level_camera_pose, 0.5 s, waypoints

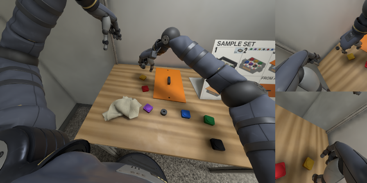R 52 328 481, 7 99 12, -82 -2 58, 33, tips 15 14 125, 14 80 126, 6 44 74, -10 40 66, -22 39 60. L -110 159 433, 0 100 0, -34 0 -94, 96, tips 15 12 123, 21 -106 124, 4 -106 125, -13 -107 122, -28 -104 102. Base. Head 20 49. Camera 425, 0 75 66, 100 0 0
R513582370507599512418498558033t500500500i500500500m500500500r500500500l500500500 L473540358500600500466500406096t500500500i500500500m500500500r500500500l500500500 B500500500 E500500

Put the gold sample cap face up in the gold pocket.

R509591373507599513417498556035t500499500i500501500r500499499l500500499
